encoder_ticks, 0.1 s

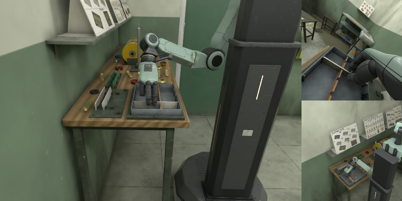R joints -108 19 92 38 -94 -61, -214 460 33, -7 -1 -100, -100 3 7, 0, tips 19 47 149, 31 64 150, 7 65 149, -13 52 67. Torso joints 676. Base. Camera -996 458 407, 90 1 -43, 2 -100 2
820,2266,3095,2485,977,1352,0,19,47,149,31,64,150,7,65,149,-13,52,67,676,0,0,2048

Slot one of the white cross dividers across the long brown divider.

820,2266,3095,2485,978,1352,0,20,60,144,30,57,147,7,59,146,-13,52,67,676,0,0,2048
